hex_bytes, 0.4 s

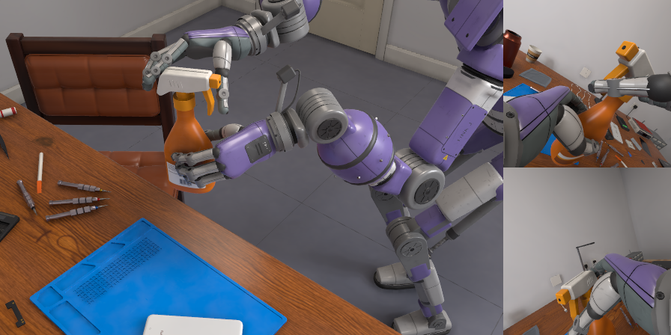R -99 444 704, -31 51 -80, -93 -34 14, 96, tips 15 -13 123, 21 106 124, 3 107 126, -13 107 122. L -104 551 700, -86 34 38, 40 0 92, 45, tips 14 -14 124, 20 -74 125, 3 -73 125, -13 -72 122. Camera 748, 0 64 77, 100 0 0

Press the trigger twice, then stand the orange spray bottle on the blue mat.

8008008008008008003427FE8DD80E7FF7578118027638007FF763800800800800800800800B06800800800800800800800800800800800800
